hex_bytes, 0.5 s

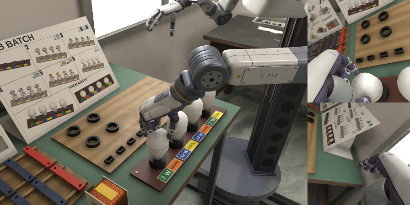R 39 370 1144, -30 94 -15, -84 -34 -43, 96, tips 15 -12 123, 21 106 124, 4 106 125, -13 107 122, -28 104 102. L 15 425 506, 2 100 -1, 98 -2 -18, 29, tips 15 -16 124, 15 -75 125, 6 -45 62, -10 -43 56, -22 -42 51. Base. Camera 1358, 1 55 84, 100 -1 0

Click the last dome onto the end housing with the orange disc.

8008008008008008000008008008008008008008008008008008008008008008008077F78A1800800800DBE800800800800800800800800800800800800800800800800800800
